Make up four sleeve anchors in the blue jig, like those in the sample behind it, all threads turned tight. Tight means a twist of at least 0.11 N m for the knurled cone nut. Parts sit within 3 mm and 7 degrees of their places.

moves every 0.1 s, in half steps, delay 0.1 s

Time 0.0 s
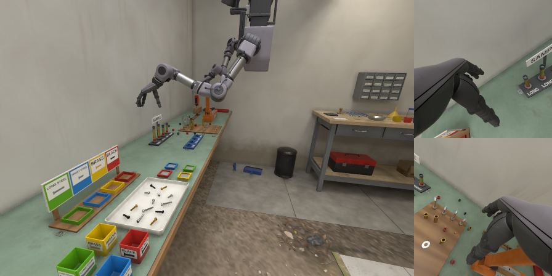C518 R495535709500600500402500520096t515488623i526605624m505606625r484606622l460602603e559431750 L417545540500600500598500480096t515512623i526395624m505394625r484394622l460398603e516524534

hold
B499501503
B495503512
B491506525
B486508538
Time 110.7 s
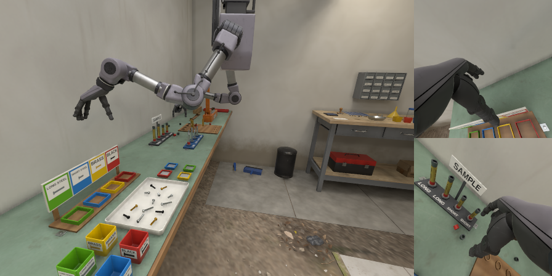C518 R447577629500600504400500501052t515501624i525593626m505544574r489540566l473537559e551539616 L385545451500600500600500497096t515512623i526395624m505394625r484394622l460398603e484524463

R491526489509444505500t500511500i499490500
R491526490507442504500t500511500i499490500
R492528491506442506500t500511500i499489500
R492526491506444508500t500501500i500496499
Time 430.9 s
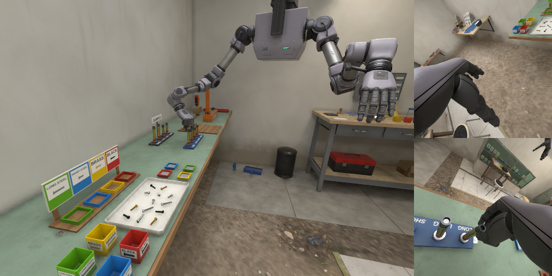C518 R470587560500600501584500445011t515535624i522563625m505560624r489540561l473538555e510509613 L624527402500600500553500585096t515512623i526395624m505394625r484394622l460398603e664506493

R501500504500606500500t503517494i499489497m500494498r500501497l500501498
R502500505500610500500t503518493i499488496m500493497l500501498
R503500503497608501500r500501498l500501498
R502500501497600503500t504516494i499489496m500495498r500501498
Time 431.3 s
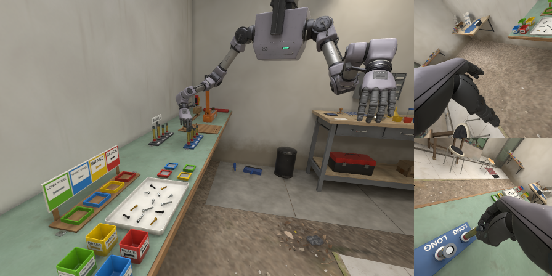C518 R470587561501600502521502402010t514536623i522562625m505558624r488541558l473539553e517507634 L624527402500600500553500585096t515512623i526395624m505394625r484394622l460398603e664506493

R502500501499596502500m500496498l500501499
R504500499499594502500t504515495r500501499
R504500499499594504500
R504500499501602503500m500496499
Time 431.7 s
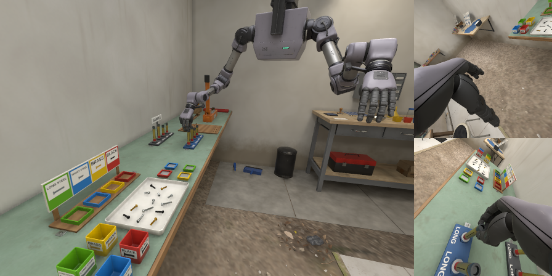C518 R471587561502600501452501412010t515536624i522563625m505558624r488542556l472540551e533512640 L624527402500600500553500585096t515512623i526395624m505394625r484394622l460398603e664506493

R503500499501608503500t503515495
R501500496501614503500
R501500496501614503500
R501500496503616503500
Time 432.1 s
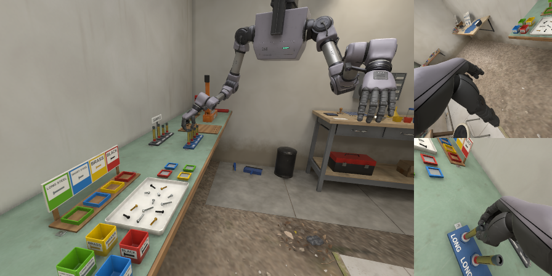C518 R472587561502600499404501472010t515535624i522562625m505558624r488543556l472540551e547520628 L624527402500600500553500585096t515512623i526395624m505394625r484394622l460398603e664506493

R501500496504614501500t503514495i499490497m500497499
R501500496504584501500i499491497
R501498498502540501500t503513495
Rt503510497i499492498m500499499
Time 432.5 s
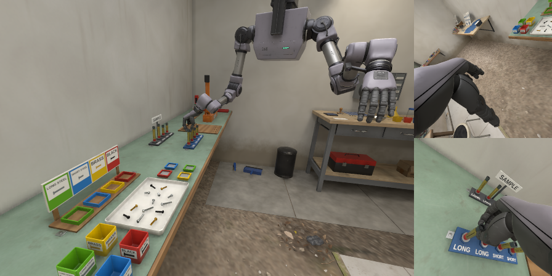C518 R472587560501600499409501542010t515535624i522562625m505558624r488543556l472540551e549524609 L624527402500600500553500585096t515512623i526395624m505394625r484394622l460398603e664506493

Rt502508498i499493498
hold
hold
R500500500t503512496i499491497m500498499
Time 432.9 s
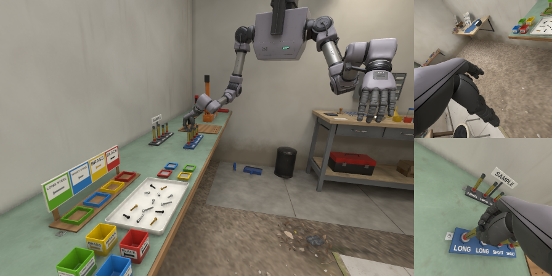C518 R472587561500600500413500550011t515535624i522563625m505559624r488543556l472540551e549524607 L624527402500600500553500585096t515512623i526395624m505394625r484394622l460398603e664506493

R500500500502502501500t504520492i499487495m500494497r500500501
R500500500502506501500t504522491i499486495m500493497
R500500500500512500500t504523491i499485495m500492497
R498498499500522500500r500500499
R499498497500526500500t505522491
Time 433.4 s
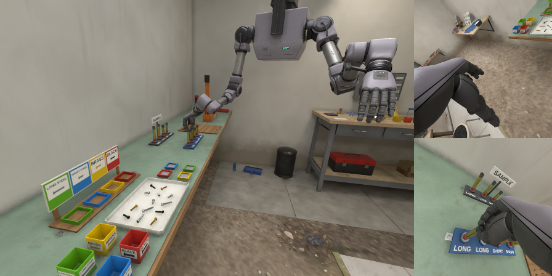C518 R472587561500600500416500554009t514536623i522562625m505558624r488543556l472540551e548524606 L624527402500600500553500585096t515512623i526395624m505394625r484394622l460398603e664506493

R501500498500518500500
R500500500
Rt505521492m500494497
Rt506524490i499483494m500492496
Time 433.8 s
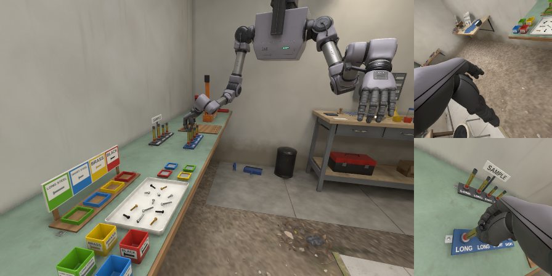C518 R472587560500600500423500564009t514536624i522562625m505557624r488543555l472540551e547524602 L624527402500600500553500585096t515512623i526395624m505394625r484394622l460398603e664506493

R500500500500504500500t506528487i498481492m500490495
R500500500500520500500t506529486
R500498500500534500500t506529487
R499498497500526500500m500491496
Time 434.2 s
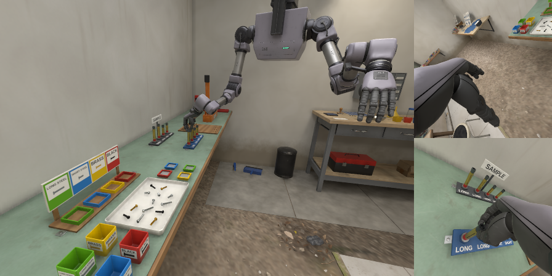C518 R472587561500600500428500569008t514536623i522562625m505557623r488543555l472540551e546523601 L624527402500600500553500585096t515512623i526395624m505394625r484394622l460398603e664506493

Rt506521492i499485495m500494498
Rt507522491
Rt507524490i499484494m500493497
R500500500500504500500t506525489i499483493m500492496
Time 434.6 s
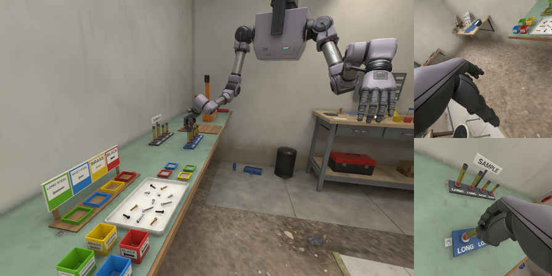C518 R472587560500600500436500577009t514536624i522562625m505557624r488543555l472540551e545523598 L624527402500600500553500585096t515512623i526395624m505394625r484394622l460398603e664506493

R500500500500520500500t506524489
R500498500500534500500t506524490i499483494m500493497
R498498499500526500500m500493497
Rt506525489
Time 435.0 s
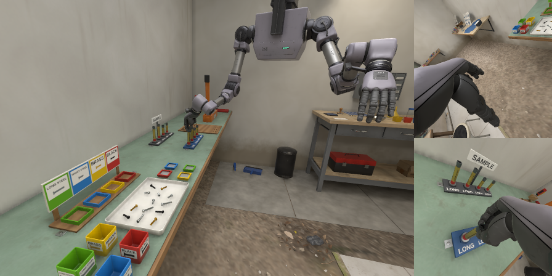C518 R472587560500600500447500585008t515536624i522562625m505557624r488543555l472540551e543522595 L624527402500600500553500585096t515512623i526395624m505394625r484394622l460398603e664506493

hold
hold
Rt507524490
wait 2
Rt506523491m500493497
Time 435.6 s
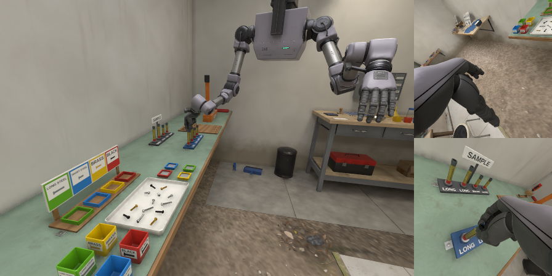C518 R472587560500600500450500587009t515536624i522562625m505557624r488543555l472540551e542522594 L624527402500600500553500585096t515512623i526395624m505394625r484394622l460398603e664506493

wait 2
R498498499500522500500
R498498499500538500500
R498498499500526500500t506522491i499484494m500495497
Rt507522491
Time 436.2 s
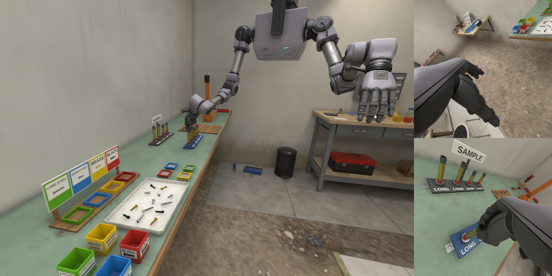C518 R472587560500600500465500594009t514536624i522562625m505557624r488543555l472540551e539521591 L624527402500600500553500585096t515512623i526395624m505394625r484394622l460398603e664506493

Ri499485494
hold
R500498500500504500500
R498498499500514500500t508523490i499484494m500493497
R499498497500522500500
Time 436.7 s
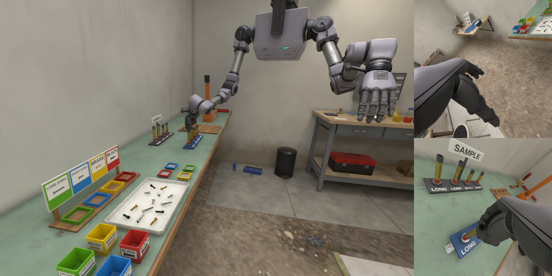C518 R472587560500600500467500594009t514536624i522562625m505557624r488543555l472540551e539521591 L624527402500600500553500585096t515512623i526395624m505394625r484394622l460398603e664506493

R499498497500518500500
hold
R500498500t508524490i499483494
hold
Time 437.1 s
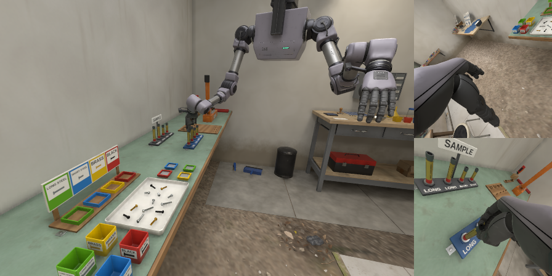C518 R472587560500600500477500597009t514536624i522562625m505557624r488543555l472540551e537520588 L624527402500600500553500585096t515512623i526395624m505394625r484394622l460398603e664506493

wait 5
Rt509523490m500494497
hold
hold
hold
hold
Rt507518493i499487495m500496498
Rt502506498i500495498m500498499
Rt500499500i500501500m500501500
hold
Rt501500500i500501500m500501500
Rt501500500i500501500m500501500
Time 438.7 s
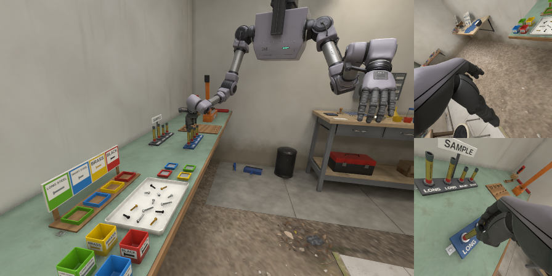C518 R472587560500600500477500597012t514534624i522564626m505558624r488543555l472540551e537520588 L624527402500600500553500585096t515512623i526395624m505394625r484394622l460398603e664506493

Rt501499500i500501500m500501500
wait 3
Rt500497500i500503500m500504500r500500501
R500498500t500492500i501506500m500508501r500498505l500499504
R500496500t500489500i501509500m500512501r500497506
